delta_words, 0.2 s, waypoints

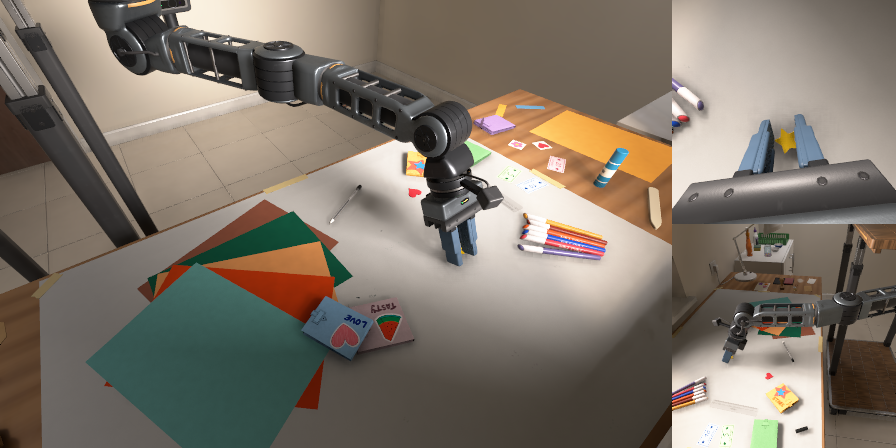R 218 450 376, 28 90 -33, -82 5 -57, 28. Camera 468, -1 71 71, 100 2 0

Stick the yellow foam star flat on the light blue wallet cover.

R down 3 near 1 tipaway 0 close 10
